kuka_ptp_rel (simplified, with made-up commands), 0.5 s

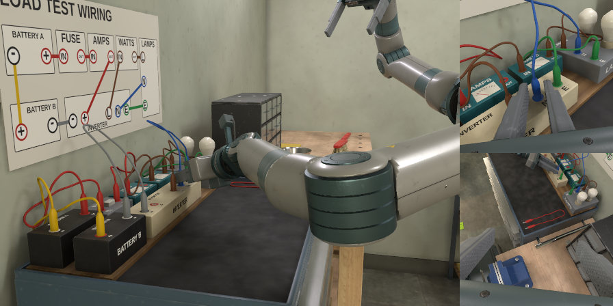R joints 116 66 -46 108 -49 105 -171, 391 -315 428, 33 55 -76, 86 -51 0, 128. L joints 80 51 -86 113 -150 32 57, 748 128 77, 76 -55 -35, -58 -81 -1, 24. Torso joints 677. Base. Camera 362 1097 344, 26 -94 -20, -96 -27 -1

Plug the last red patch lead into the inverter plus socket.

L: PTP_REL {A1 1.06, A2 1.32, A3 -0.18, A4 1.71, A5 1.72, A6 0.60, A7 -0.29}
L: GRIP(21.3)
